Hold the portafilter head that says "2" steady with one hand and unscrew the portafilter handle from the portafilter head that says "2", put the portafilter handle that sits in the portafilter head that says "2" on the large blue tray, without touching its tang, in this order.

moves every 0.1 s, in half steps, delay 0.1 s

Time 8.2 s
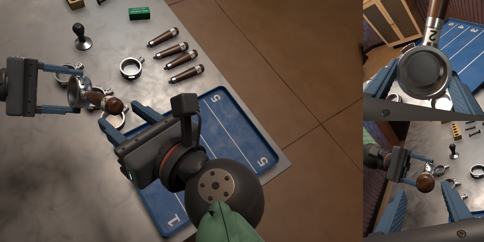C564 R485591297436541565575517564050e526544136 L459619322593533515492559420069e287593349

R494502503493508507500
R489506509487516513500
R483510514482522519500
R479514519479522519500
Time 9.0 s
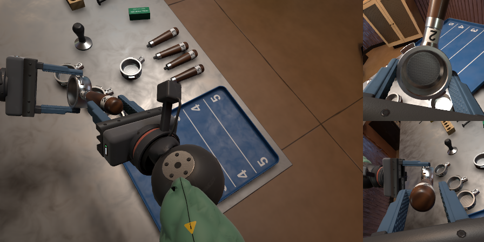C564 R477597306440542568580536548044e522539144 L459619322593533515492559420069e287593349

R486506512
R494498500
hold
L500494497
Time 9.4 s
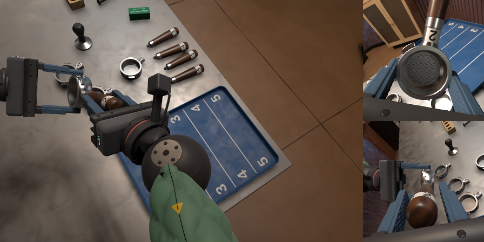C564 R475599308440542568580536548044e522540149 L459619322593533515492559420069e287593349

hold
hold
hold
R503498497
L499494496
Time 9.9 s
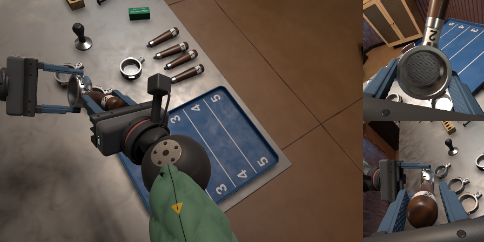C564 R475599309440542568580536548044e522540149 L459619323593533515492559420069e287593349

hold
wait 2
R499496496500500500460
R499496496500500500460
R500496497500500500460
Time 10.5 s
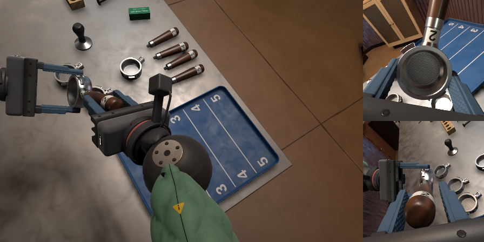C564 R475599309440542568580536548044e522540149 L459619322593533515492559420069e287593349

R500498497500500500460
hold
L500496497500500497500
R499496496517484486500
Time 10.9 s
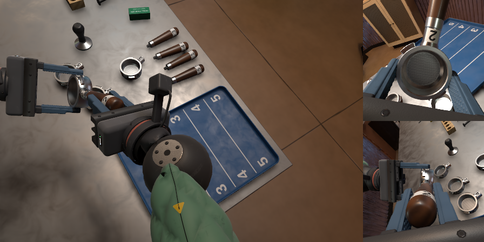C564 R475599309440542568580536548029e522540149 L459619323593533515492559420069e287593349

R494494494543456461500 L499494496
R494496492566432444500
R497500492572424437500
R497500492575424436500
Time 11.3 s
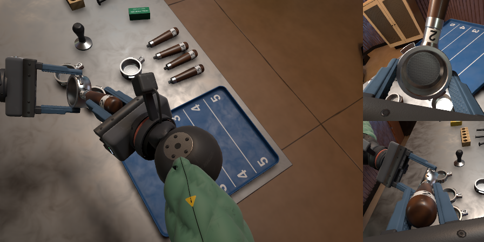C564 R474599308430541559562495578029e527551150 L459619322594532516493559420069e287594349

R496498490575424436500e516572546
R496498490575424436500
R496500490574424438500
R500504492573424439500
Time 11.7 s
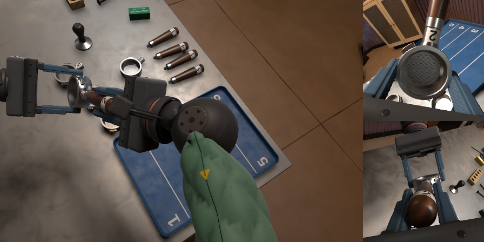C564 R474599306423549540500437577029e531565157 L459619322594532515493559420069e287594349

R503504491575422436500e497530544
R504502493572424437500
R503502494571426438500
R504502496571424438500
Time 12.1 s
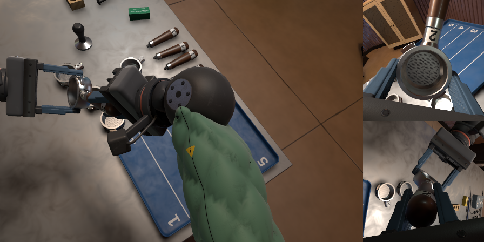C564 R474601306431566528437425520029e531569164 L459619322594532515492559420069e287594349

R506502497572422437500e500518517
R507500498572422437500
R506500500571424438500e504518501
R506500500571424438500
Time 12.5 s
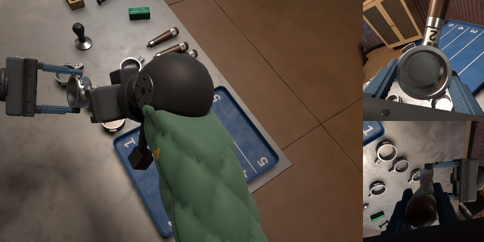C564 R476601306448579533420469448029e531572165 L459619322594532514492559420069e287594349

R504498501571424435500
R504496501570424437500e513538487
R503494503572424437500
R500494503572422437500
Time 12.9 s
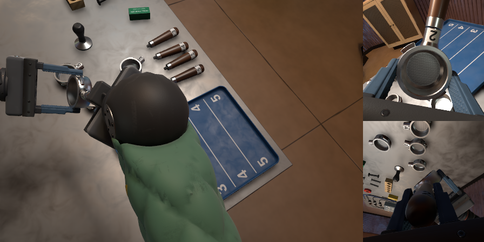C564 R477601307463578550462536415029e534576161 L459619322594532515492559420069e287594349

R500492503570424437500e515564484
R497492503568426438500e514570486
R497492500565428441500e513578487 L500496497500500500500
R496494499563432444500e510588493
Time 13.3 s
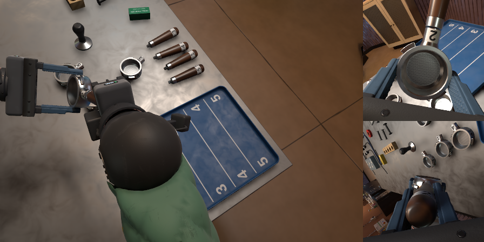C564 R477600308464565567529576442029e537588155 L459619322594532515493559419069e287594349

R496492499560436447500
R494492497556438448500
R494494497540456461500
R497496497519478480500
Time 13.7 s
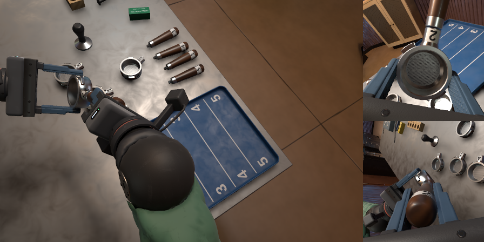C564 R476599309453550573571570497029e539605153 L459619322594532515493558419069e287594349

L500494497503500500500
hold
hold
hold
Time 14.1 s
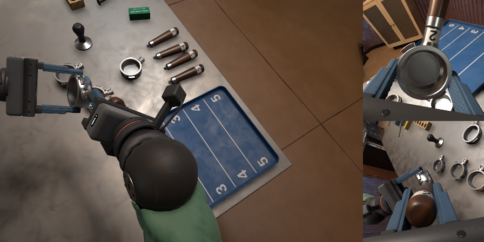C564 R476599309452548573574567505029e538609153 L459619322594532515493559419069e287594349

R500498497497500500513
hold
R499498496499500499500
hold
R499496496494506503500
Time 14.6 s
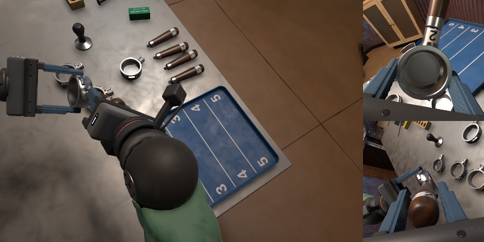C564 R476599309452549572574567504042e538609153 L460619322593532515492559420069e287593349

R500498497476526522500e499464504
R501500496457546539500
R503500494444558549500
R503502494441562552500
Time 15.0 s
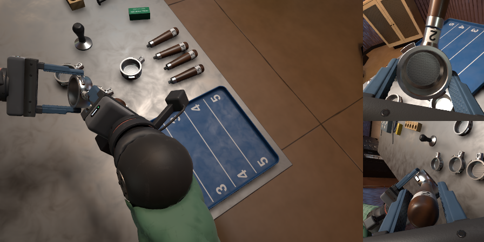C564 R476600309457554572563576481042e539601153 L460619322593532515492559420069e287593349

R503502494437566553500e489432523
R503502491433572558500
R501500490429576562500
R498500490428576563500e481448540 L499494496
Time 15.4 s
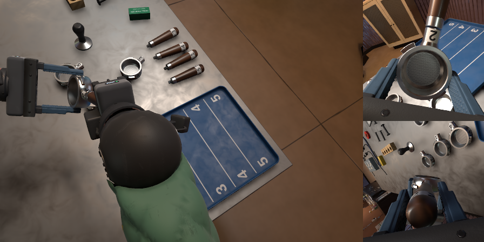C564 R477601308465570562510569429042e536586156 L460619322593532515492559420069e287593349

R498500490428578563500e481454540
R496498490429576562500e482464538
R496498490428576563500e484474537
R496496490430576563500e486484534
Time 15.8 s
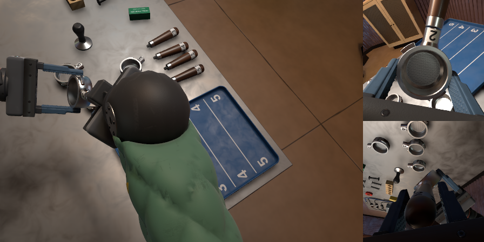C564 R476602307459580544444515419042e533575162 L459619322593532515492559420069e287593349

R494496492429576562500e489492528
R493492493429576562500e492496523
R491492494426578565500e495502517
R493492496430576563500e499506510
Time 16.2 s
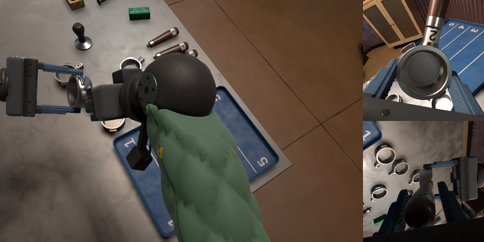C564 R475601306442576529419451469042e531570165 L459619322593532515492559420069e287593349

R494492497429576565500e501506501
R497490497430576563500e503502494
R497490500429576562500e503498489
R497490500428578563500e503492483
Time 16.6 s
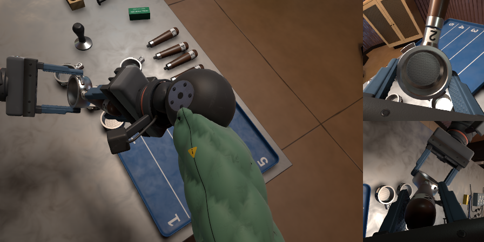C564 R474600306426560531453422541042e531569163 L459619322593532515492559420069e287593349

R497492503429576565500e501484479
R500492503429578565500
R503492503428576563500
R503494503429574562500
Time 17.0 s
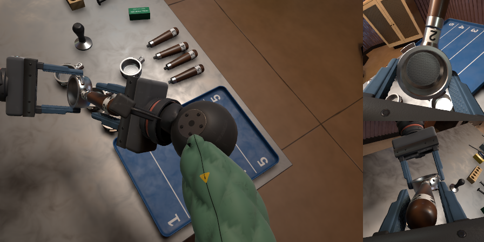C564 R474599307423544546522451584042e531564155 L459619322593532515492559420069e287593349

R503496503428578563500
R504498501429578562500
R506498500437568556500
R504498499462540536500
